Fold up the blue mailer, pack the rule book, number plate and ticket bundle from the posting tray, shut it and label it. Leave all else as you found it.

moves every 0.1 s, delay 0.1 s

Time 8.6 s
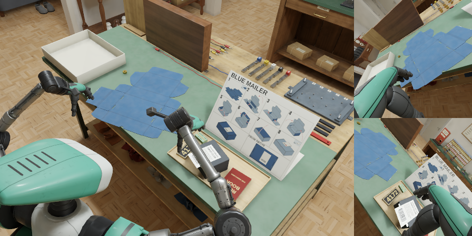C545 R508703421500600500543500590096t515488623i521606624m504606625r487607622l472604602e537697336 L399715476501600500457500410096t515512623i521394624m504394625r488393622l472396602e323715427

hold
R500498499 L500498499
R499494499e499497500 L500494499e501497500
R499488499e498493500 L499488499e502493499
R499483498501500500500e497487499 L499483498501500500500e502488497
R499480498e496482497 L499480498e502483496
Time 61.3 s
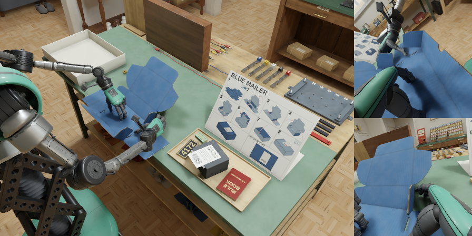C545 R464755488456563564576489564096t515478618i521616618m504616619r487617615l472614595e429694377 L424757506501600499426502567076t515498625i524408625m506408625r490460566l479461559e327687517

R500500501
Ri500499500 Lm499501501
hold
hold
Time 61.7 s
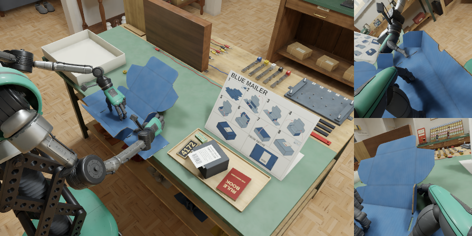C545 R463755489456563564576489564096t515478618i521616618m504616619r487617615l472614595e429694377 L424757506502600499426502567076t515499624i524408625m506408625r490460566l479461559e327687517

Lt502503500m500500501
R501501502
Ri501500500
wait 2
R498499500501500498500t500505503i500495503m500495503r500495503l500495504
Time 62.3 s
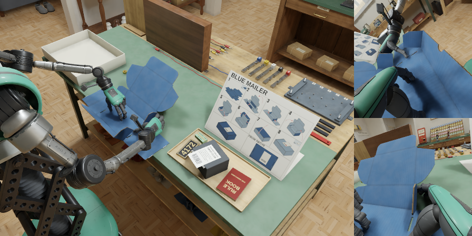C545 R464755489456563564576489564096t515478618i521616618m504616619r487617615l472614595e429694378 L424757506502600499426502567076t515499624i524408625m506408625r490460566l479461559e327687517

R497498499503500497500t500511506i500490506m500489506r500489506l500490507
R496498499504500497500t500511505i500489506m500489505r500489506l500489507
R495499499503499497500t500506503i500493504m500496503r500495503
R494499500502499496500t500504502i501498501m500497501r500496501l500498501
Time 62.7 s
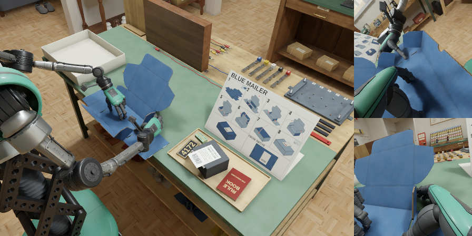C545 R463754489458562566576483563096t515488623i520609622m504606625r488607621l472603602e426696376 L424757506502600499426502567076t515499624i524408625m506408625r490460566l479461559e327687517

R494498501502499495500i501496501m500497500r500494500l500499501 Lt502503501
R494498501502499495500t500515503i501489504m500493501l500498502
R493498502502499495500t500501500i501493502m500498500r500499500l500499501 Lm500499501
R493498502502499495500i502495501r500502500
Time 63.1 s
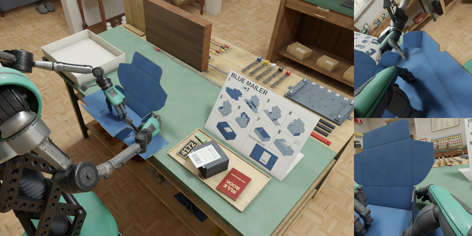C545 R462753488463563568574476563091t515496625i519604625m504601625r488601622l472602604e423698375 L424757506502600499426502567076t515500625i524408625m506409625r490460566l479461559e327687517

R493499502502499496500 Lt501498500i500502500m500500501
R495503502501499497500m500501500 Lt500489501i500506501m500504500r500500498l500499498
R496508503i503501500 Lt500481500i499510500m500508499r500500497l501500497
R497511503 Lt500480500i499508500l501500497
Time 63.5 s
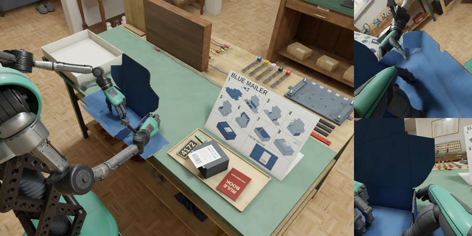C545 R461753488466563570573471562095t517491624i520600626m504603625r488603622l472602604e419699374 L424757506501600499426502567075t515500625i524411626m506410625r490460565l479461558e327687517

R496513503t497499500i503502499 Lt501483500i499506500m500505500r500500497l501499498
R496512502t494499500i502501499 Lt501487500i500503501m500498501r500500497l501500498
Rt490499499 L499510499t501492500i500501501m500495501l500500498
Rt488499499 Lt501495500i500499500m500495500r500500497l500500498
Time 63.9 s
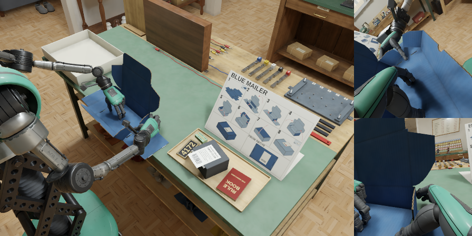C545 R461755488465563569573472562095t524492625i522601626m504603625r488603622l472602604e419700376 L423757506501600499425501567066t515495625i523412626m506416625r490460561l479460555e327687517

Rt485498499i500502499 Lt500498500m500495500l500499498
Rt484498498 L498506499t501499500i500497500m500496500r500499499l500499499
Rt482498498 L497487500t501500500r500499501l500500501
Rt480498497i500502498 L495466502t501501500i501497500m500497501r500499502l500500502
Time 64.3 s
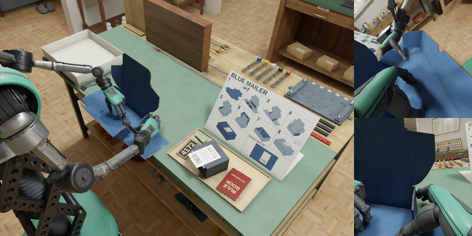C545 R461755488464563569573473562094t524492625i522601626m504603625r488603622l472602604e419700376 L423757506500600499426501567069t514495625i523411626m506411625r490460559l479460553e327687517

Rt480498497i500503498 L491451509500498499500t500504499i501497499m500497500r500502504l501502504
Rt481498497i500504498 L482454514500496500500m500498500
Rt480498497i500505497 L480468515499494500500t500503500r500501503l500501503
Rt485498499 L488485510l500500502
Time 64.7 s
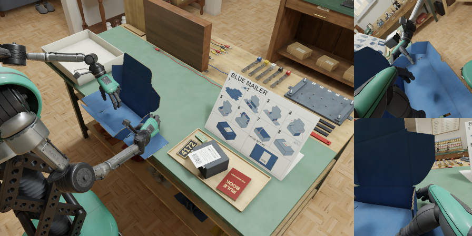C545 R461755488464563569574474562096t523491624i521602625m504603625r488603622l472602604e419700376 L418739510501600500423501564076t515498624i524408625m506408625r491461563l479461557e319683523

Rt491505501i500498500m500497500r500496500l500497501
Rt493514503i500492502m500495501r500495500 L501501501500500501500r500499501l500500501
Rt492512503i500494502l500498501 Lr500499501
R496507502t490510502m500495500r500497500l500499501 Lr500499501
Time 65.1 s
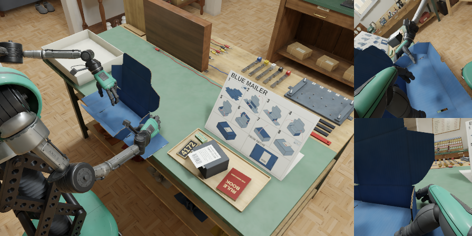C545 R461755488464563569573474563089t526494625i520597627m504599626r488599622l472599605e420700376 L416737511501600499422501562077t515499624i524407625m506408625r491460565l479461559e315682524

Rt489505501m500498500r500496500l501497502
Rt488500500i500501499m500500499
Rt488498500
R501500500500500500500
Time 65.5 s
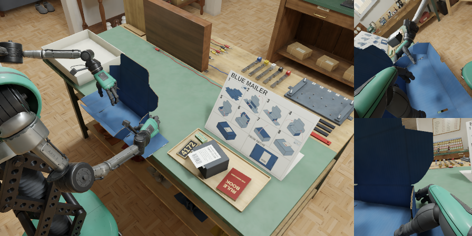C545 R461755488464563569573473563087t527495625i520597627m504597625r488595622l473596607e419700376 L415737511501600499421501562077t515499624i524407625m506408625r491460566l479461559e315682524

Ri501502499
R500501500
hold
hold
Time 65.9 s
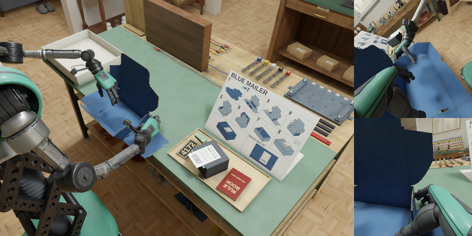C545 R461755489463563569573474563088t524493625i520595627m504598625r488595622l473596607e420699376 L416737512501600499421501562077t515499624i524407625m506408625r491460566l479461559e315682524

R497506500501500497500r500499500l500499500 L491492507500496500500
R495509500501500495500 L482485515500491500500
R494509499t491500500 L476486522498483500500
R494509500i501504498 L475493525497476500500
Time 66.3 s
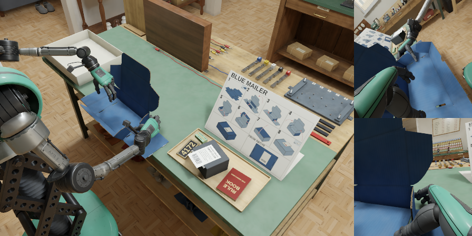C545 R461755488465563569573472563087t527494625i520595627m504598625r488594622l473595607e419700376 L411733515501600499416502555077t515499625i524407625m506408625r491460566l479461559e310680526

L476498528496472500500
Rt488497499m500501500 L477499527496470500500
L478500527496469500500
L479500527496470500500
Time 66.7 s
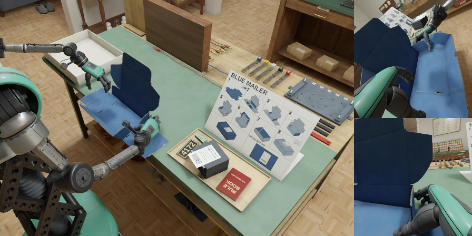C545 R461755488465563569573472563087t528495625i521596627m504598625r488594622l473595607e419700376 L401732526503600494402504517077t515499625i524407625m506408625r491460566l479461559e295676526

L483502527495470500500
L489504528493470500500
L497508529491470500500
L503510531490471500500
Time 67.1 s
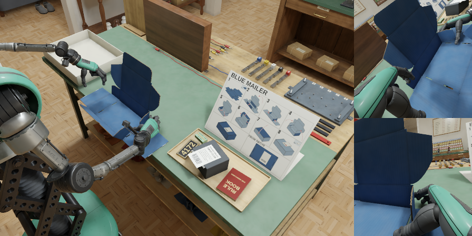C545 R461755488465563569573472563088t528494625i521596627m504598625r488594622l473595607e419700376 L395733537507599487403503474077t515499625i524407625m506408625r491460566l479461559e286673525

L507511531489472499500
L508511529489473499500
L506507519493483499500
L503503507497493500500
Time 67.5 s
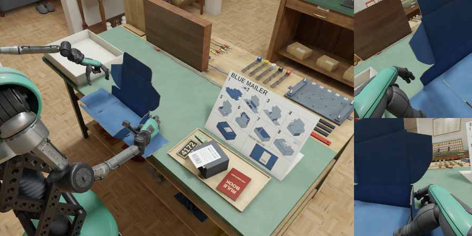C545 R461755488464563569573473563088t528494625i521596627m504598625r488594622l473595607e419700376 L398737548515596475420497440077t515499625i524407625m506408625r491460566l479461559e289677523

hold
hold
hold
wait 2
L500501500
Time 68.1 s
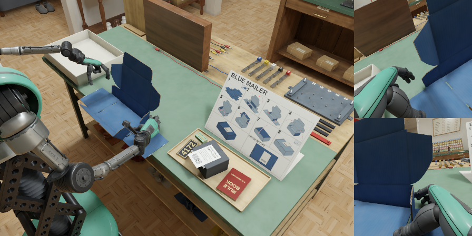C545 R461755488464563569573473563088t528494625i521596627m504598625r488594622l473595607e419700376 L398738549515596475422496438077t515499625i524407625m506408625r491460566l479461559e290678523

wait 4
Lt500503500i499496501m500498500r499500503l501500501
Lt500508500i498492501m499493501r499498527l502504512
Lt500511499i497492500m498489500r496474551l499490539
Lt500510498i498492498m498489499r494443550l494459547
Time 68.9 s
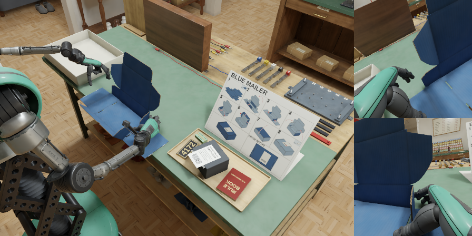C545 R461755488465563569573473563088t528494625i521596627m504598625r488594622l473595607e419700376 L398738549515596475422496438088t515505625i523400626m506403626r490461582l480465567e290679523

Lm499493499r496437528l489436530
Lr501465507l494445504
Lr503484498l499471493
Lr502493498l501490495
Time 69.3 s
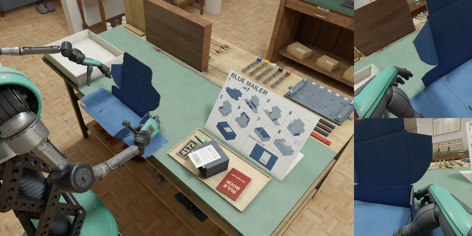C545 R461755488464563569573473563088t528494625i521596627m504598625r488594622l473595607e419700376 L398738549515596475422496438096t515512623i521395624m504394625r486400623l471402605e290679523

hold
hold
L509516500
L517529497500499500500
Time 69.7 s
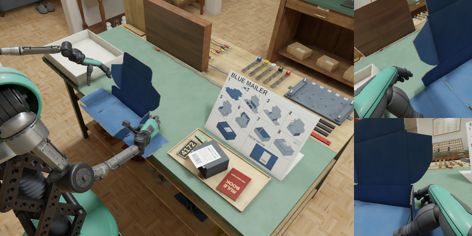C545 R461755488465563569573472563088t528494625i521596627m504598625r488594622l473595607e419700376 L398738549516596475422497438096t515513623i521394624m504394625r488393621l472396602e290679523

L520529484500500500500
L517518471501501500500
L507512461
L497511459502500501500
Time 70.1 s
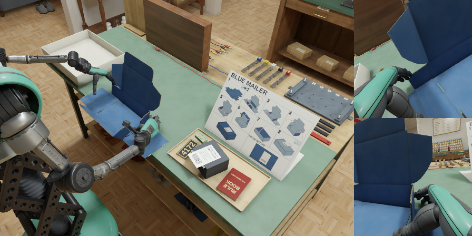C545 R461756488464563569573473563088t529494624i521597627m504598625r488594622l473595607e419700376 L405748541515596475421497438096t515513623i521394624m504394625r488393621l472396602e297685519

L499512460503498502500
Rt491496499i500507498m500505500r500509500l499507497 L509511463504496502500
Rt488496499 L519508467504496502500
Rt486495499 L521506475504498503500i502502501
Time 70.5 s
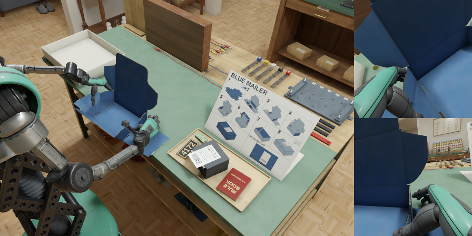C545 R460756488465564569572472563091t529493624i521598627m504601625r488599622l472599605e418700376 L406752526515597481425499434096t515513623i518393623m504394625r488393621l472396602e295691512

Rt484497499m500501500l500502499 L514504483i503503501
R501501500500500500500t482500499r500501500 L497500504499501500500i504506502
Rt480501499 Li506508503
Rt478502499 Li505508503
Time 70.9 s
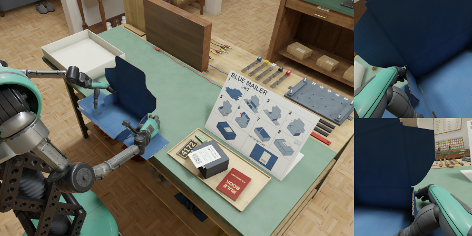C545 R461755488463563568573474564096t525488623i521600626m504603625r488603622l472602603e419700376 L408752524515597483427499432096t515513623i519393623m504394625r488393621l472396602e298694509

Rt478504499 Li504506502
Rt477506499 L501500500i503507502
R501505499t476507499 L502500499i503508502
R501509499501500496500t477509499 L508502491501501501500i502508502
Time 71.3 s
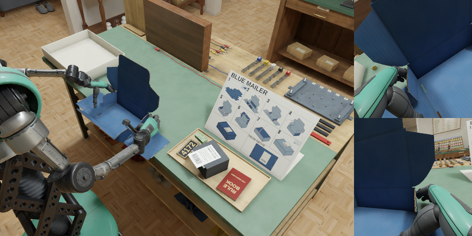C545 R460754488463563569573474563096t521487623i521600626m504603625r488603622l472602603e420699375 L408752524515597482426499433096t515513623i522399625m504394625r488393621l472396602e298694510

R500513499501500494500t479509499 L515504482501502502500i501507502
R499514499501500494500t480511499 L522506474502501503500i502507502
Rt480511500 L525506472502501504500i505508502
R498514501t479510500 L510504486499503502500i507510503
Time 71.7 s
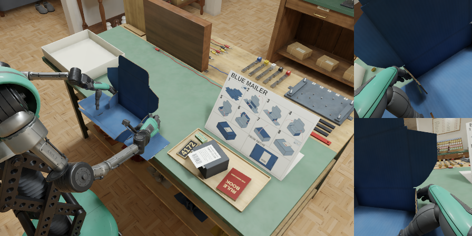C545 R461754488464564568573473563096t522487623i521601626m504603625r488603622l472602603e419700376 L412752520513598487428500431096t515513623i514398624m503393625r488393621l472396602e302696507

Rt480510500 L488500505495507499500i510512504
Rt481509500 L471497520493508497500i512512504
Rt481509500 L464495528493507497500e462472525
Rt482509500 L461493530494505497500i503497499
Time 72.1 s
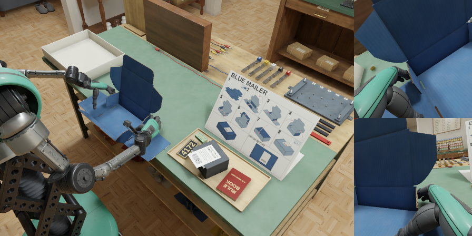C545 R462755487463564568573474563096t525488623i521602626m504603625r488603622l472602603e420699375 L406751523514597481424498434096t515513623i523407627m504394625r488393621l472396602e298694509

L460493522496504497500i498489497
Rt483509501 L458495507498503497500i497488497
Rt484509501i500502499 L458496493500503498500i497491498
Rt485509501 L471498490
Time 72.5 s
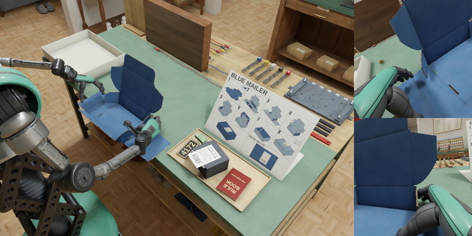C545 R462755487463564568573474564096t526487622i521602626m504603625r488603622l472602603e420699376 L389749529517596477421499438096t515513623i522397625m504394625r488393621l472396602e281682515

Rt487509501 L489499496500501500500
Rt487508501i501502499
hold
hold
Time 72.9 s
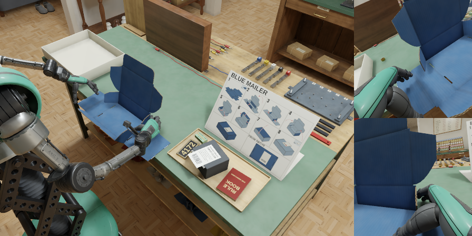C545 R462756487464564568572473564096t529488622i521601626m504603625r488603622l472602603e420700376 L383748527518596477420500439096t515513623i521394624m504394625r488393621l472396602e274677515

Ri501504498
hold
L500501502
Ri501504498
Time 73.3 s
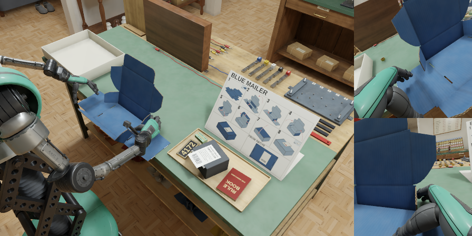C545 R462756487464564568572473564096t529488622i521601626m504603625r488603622l472602603e419700376 L383748527517596477420500439096t515513623i521394624m504394625r488393621l472396602e274677515

hold
Ri501505497
Ri500506497
Ri500507496
hold
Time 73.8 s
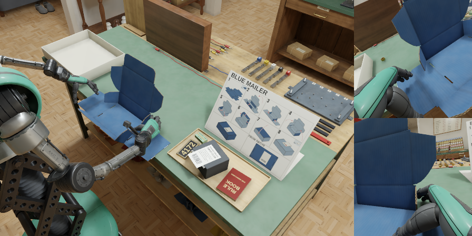C545 R462756487464564568572473564096t529488622i521603625m504603625r488603622l472602603e419700376 L383748527517596477420500439096t515513623i521394624m504394625r488393621l472396602e274677515

Ri501506497 L498501492500499500500t500499500r500501500
Ri501506497 L493502474500496500500
L495503463500491500500
Ri501505497 L506503467500487500500
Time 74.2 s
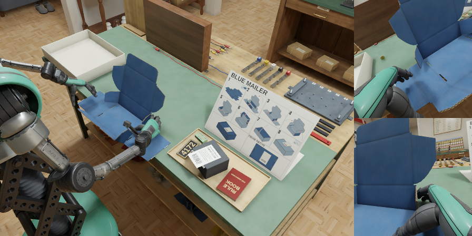C545 R462756487464564568572473564096t529488622i521606624m504603625r488603622l472602603e419700376 L381748521518596478423500436096t515512623i521394624m504394625r488394621l472396602e272677513

L520503483500484500500
L533503503500482500500
Ri501503498 L539503517500484500500
Ri501503498 L540503522500490500500
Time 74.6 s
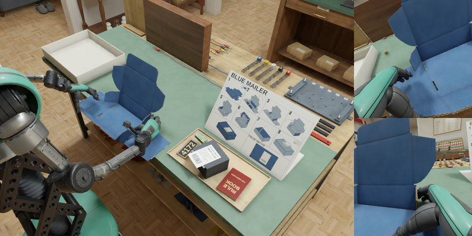C545 R461756487464564568572473564096t529489622i521607624m504603625r488603622l472602603e419700376 L390749516523596482440500420096t514512622i521394624m504394625r488394621l472396602e277691501

R495508504502501496500i501503498 L532503518t502499501
Ri501503498 L518502510501498500500
Ri501503498 L506501504501499500500
R495508503i501503498
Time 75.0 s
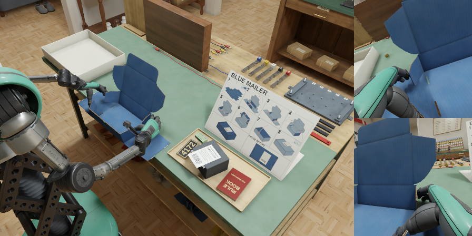C545 R462756488464564568573473563096t529488622i521607624m504603625r488603622l472602603e419700376 L401750521524596484445500417096t515513623i521394624m504394625r488394621l472396602e290698499

Ri501503498 Lt502498500
Ri501503498
Ri501503498 Lt501499500
Ri501503498 L501501502
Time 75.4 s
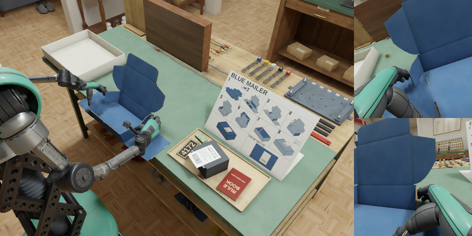C545 R462756487464563568573473563096t529488622i521607624m504603625r488603622l472602603e419700376 L401750521524596484445500417096t516511623i521394624m504394625r488394621l472396602e290698499

Ri501503498
Ri501502498 L501501502
Ri501502498 L501501502t501498500
Lt501497500
hold
Lt500497501
L502501501500501501500t501497501
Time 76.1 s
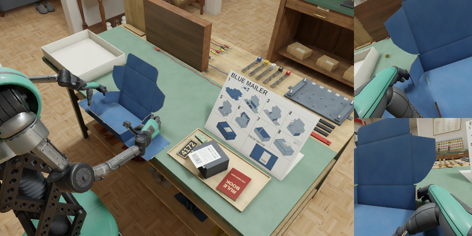C545 R462756487464563568573473563096t529488622i521606624m504603625r488603622l472602603e419700376 L401750522524596485445500417096t516510623i521394624m504394625r488394621l472396602e290698499

L507504496501507502500t501497501
L514506490502513504500
L522507482503512506500
Ri502503498 L527506477504508506500
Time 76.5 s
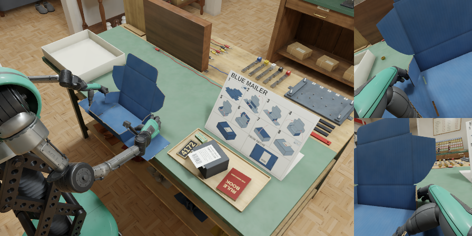C545 R461756487464564568573473563096t529488622i521606624m504603625r488603622l472602603e419700376 L403751520520597484437500422096t515508623i521394624m504394625r488394621l472396602e293698501

L528506474504504507500e534510493
L527507475503502509500i501501500
Ri501503498 L521509483500501513500t504500500i502501500
Ri501503498 L513511493498500515500t504501500
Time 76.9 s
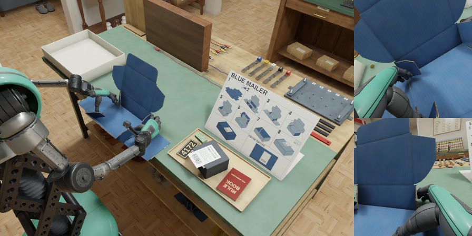C545 R462756487464564568573473563096t529488622i522606624m504603625r488603622l472602603e419700376 L413754510509599488431497427096t514507624i520395625m504394625r488394621l472396602e306701499

Ri501503498 L505508499498500511500i501498500
Ri501503498 Lm500499501
L499506500
Ri500503498
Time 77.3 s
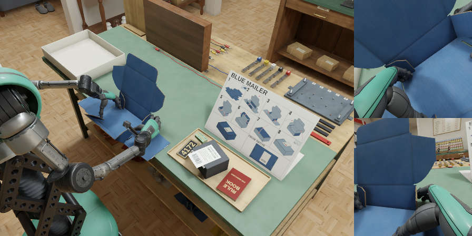C545 R461756487464563568573473563096t529489622i522606624m504603625r488603622l472602603e419700376 L416755508495599488432488428096t517507624i521395624m504395624r488394621l472396602e316702498

Ri500503498
R497508504 L501506502
R498508506502502496500i501503498 L503506504498501501500t500501500i500498499
R500508507i501503498 L504506506498502501500m501498501
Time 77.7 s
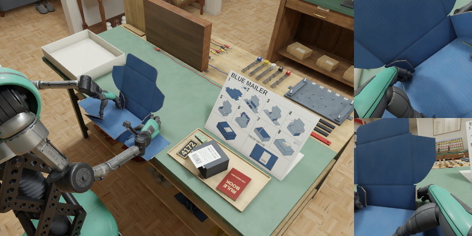C545 R462756487464563568573473563096t529488622i521606624m504603625r488603622l472602603e419700376 L416755508495599488432488428096t517507624i521396625m503396625r488394621l472396602e316702498

R501508507501503496500i501504498 L505506507t499500500m502496501
R501508507 L506506508498502502500m502493501
R502508507501503496500 L506506508m502491500
R502508507 L502503507498501497500i500500499m502488500
